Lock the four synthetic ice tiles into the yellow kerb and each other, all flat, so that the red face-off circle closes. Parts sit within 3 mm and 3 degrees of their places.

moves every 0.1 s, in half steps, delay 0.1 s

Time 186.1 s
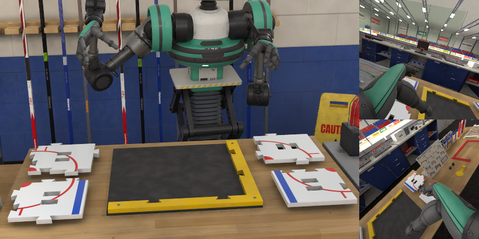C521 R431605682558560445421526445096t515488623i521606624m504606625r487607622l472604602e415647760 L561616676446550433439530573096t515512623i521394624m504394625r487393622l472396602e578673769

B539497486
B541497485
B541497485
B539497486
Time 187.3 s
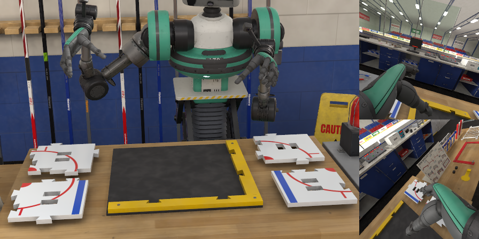C521 R424606654553560440416526452096t515488623i521606624m504606625r487607622l472604602e415647733 L552616637440551438445530578096t515512623i521394624m504394625r487393622l472396602e578673727

hold
hold
hold
hold
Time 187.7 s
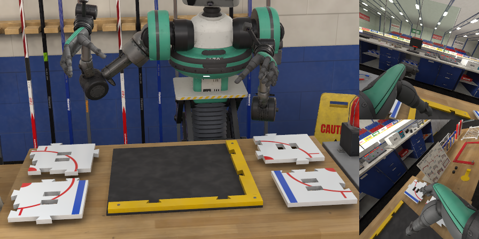C521 R424606655553560440416526452096t515488623i521606624m504606625r487607622l472604602e415647733 L552616637440551438445530578096t515512623i521394624m504394625r487393622l472396602e578673728

hold
hold
Rr500499500
Ri501500500m501500500r500480501l501492504
Ri502500500m502500500r501448487l503463506
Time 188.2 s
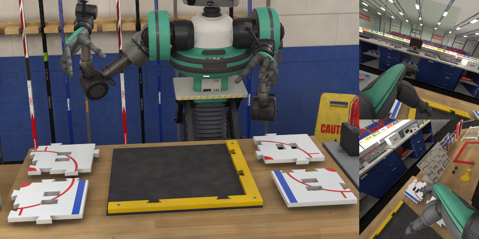C521 R424606655553560440416526452096t515488623i521606624m504606625r487606622l472604602e415647733 L552616637440551438445530578096t515512623i521394624m504394625r487393622l472396602e578673728

Ri502500500r502437457l507439486
Rr502458447l506447460
Rr502486461l505473456
Rr501499487l501496474
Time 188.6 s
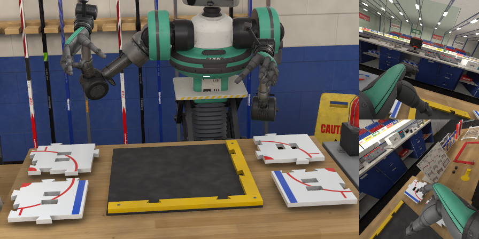C521 R424606655553560440416526452096t515488623i523606624m506606625r489540583l478543590e415647733 L552616637440551438445530578096t515512623i521394624m504394625r487393622l472396602e578673728

Rr500500498l500500491
R500500500t500502501i501494501m500497500r500500497l500501494
R497506500499498504500t500508501i501489501m500492500
R492512500499496510500t500511501i500486501m500488500e500504523
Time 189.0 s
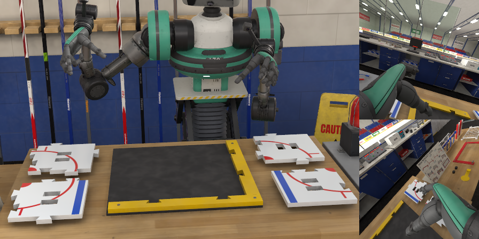C521 R424606655553560440416526452096t515488623i523604625m506606625r490540569l479539562e415647733 L552616637440551438445530578096t515512623i521394624m504394625r487393622l472396602e578673728

R486522500500492523500t500512501i500488500m500488500e497500538
R482530499502488535500t500512500i500489500m500488500e498502540
R480538498507484545500t500512500i500489500m500488500
R480542495511482552500t500512500i500488500m501488500
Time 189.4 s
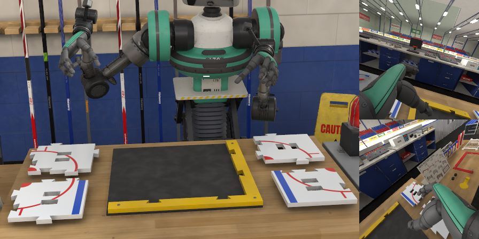C521 R420611655546568444416513447072t515502625i524587626m506591625r490540566l479539559e415648739 L552616637440551438445530578096t515512623i521394624m504394625r487393622l472396602e578673728

R482544496514482555500t500512500i500488500m501488500
R482544496514480555500t500511500i500488500m500488500
R482546496517478552500t500510500i500494500m500488500
R482550496520476552500t500509500i500495500m500495500
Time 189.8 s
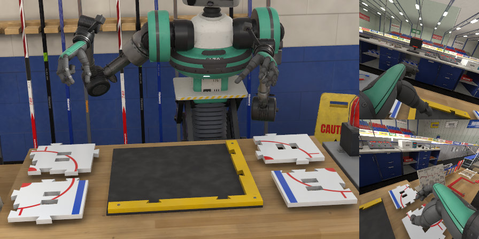C521 R415621654522587457425486435042t515517625i524572626m507576625r490540566l479539559e415648746 L552616637440551438445530578096t515512623i521394624m504394625r487393622l472396602e578673727

R482554496519474549500t500503500m500496500
R482560496519472546500t500504500
R477566498519466541500t500506499i499496499m500495499r500501499
R474574498518462534500t500502500i500500499m500499500r500501500
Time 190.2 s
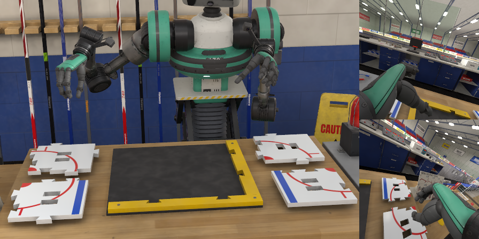C521 R410633654495596472448474419029t515524625i524567626m506569625r490540566l479539559e415646753 L552616637440551438445530578096t515512623i521394624m504394625r487393622l472396602e578673727

R473578496517460519500i500501500
R470582496519460507500
R470588496520458497500
R470594496520458491500
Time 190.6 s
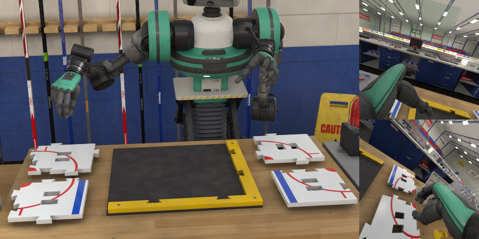C521 R404650654486598483478480404026t515527624i524567625m506567625r490541566l479539559e417647760 L552616637440551438445530578096t515512623i521394624m504394625r487393622l472396602e578673727

R474596495518462487500
R480594498515470487500
R487576499510482493500
R494552497
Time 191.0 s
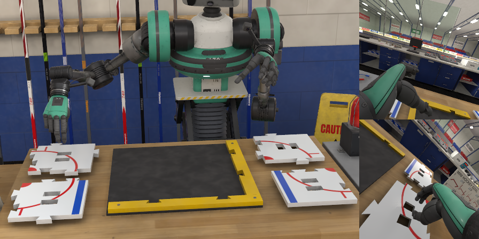C521 R399672654498600495505495400026t515526625i524568625m506567625r490541566l479539559e416645759 L552616637440551438445530578096t515512623i521394624m504394625r487393622l472396602e578673727

R499530499
R500514500
R501506501
hold
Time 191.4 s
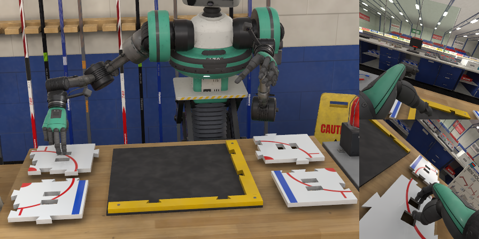C521 R398680654499600496508496400026t515526625i524568625m506567625r490541566l479539559e416646759 L552616637440551438445530578096t515512623i521394624m504394625r487393622l472396602e578673727

hold
hold
R500504503
R499510504499498499500
R497514506
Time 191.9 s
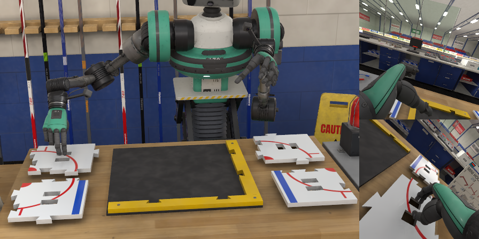C521 R398680654499600496507496400026t515526625i524568625m506567625r490541566l479539559e417647759 L552616637440551438445530578096t515512623i521394624m504394625r487393622l472396602e578673727

R499514504
R500516503
R501518501
R500516500
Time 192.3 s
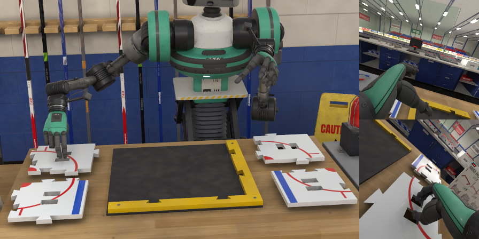C521 R398684655500600496508496400026t515526625i524568625m506567625r490541566l479539559e418648760 L552616637440551438445530578096t515512623i521394624m504394625r487393622l472396602e578673727

R500514500t500502500i500498500m500498500
R500510500t500506498i500497499m500497499r500500499
Rt500502500i500498500m500498500r500499500
R500500500
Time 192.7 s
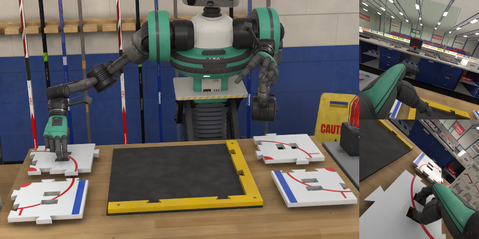C521 R398687655500600496508496400023t515528624i524566625m506566625r490541566l479539559e418649760 L552616637440551438445530578096t515512623i521394624m504394625r487393622l472396602e578673727

R500500500t500504500i500499500m500498500
Rt501516495i499493498m499492497r500501498l500500498
Rt503526490i498487496m499487495r500500497
Rt503529488i498486495m499486494r500500497l501500497
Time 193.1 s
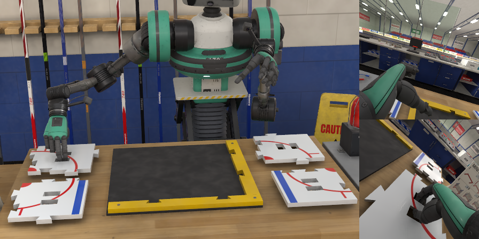C521 R398687655500600496508496400017t515531624i523564625m506564625r490540565l479539558e419649760 L552616637440551438445530578096t515512623i521394624m504394625r487393622l472396602e578673727

Ri498485496m500485494r500500497
Ri498486495r500500497l501501498
Rr500500497l500500498
R500494500r500500497l500500498
